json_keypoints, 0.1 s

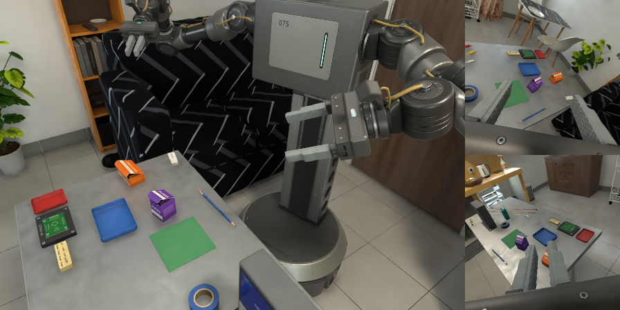R 464 -382 330, 78 52 -35, 56 -83 1, 15. L 576 232 325, 40 -84 -37, -81 -51 30, 82. Base. Camera 1022 450 624, -64 -51 -58, -63 78 0
{"right": {"points": [370.8, -444.2, 371.7, 454.6, -367.4, 329.4, 474.2, -396.7, 329.7]}, "left": {"points": [528.9, 333.2, 369.2, 535.4, 206.2, 340.4, 617.6, 258.2, 310.0]}, "base": [0.0, 0.0, 0.000]}

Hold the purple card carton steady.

{"right": {"points": [414.0, -428.0, 357.7, 495.6, -351.9, 312.5, 508.0, -367.6, 312.9]}, "left": {"points": [532.5, 294.9, 349.7, 548.5, 170.0, 315.9, 626.2, 229.5, 287.0]}, "base": [0.2, 0.0, 0.000]}
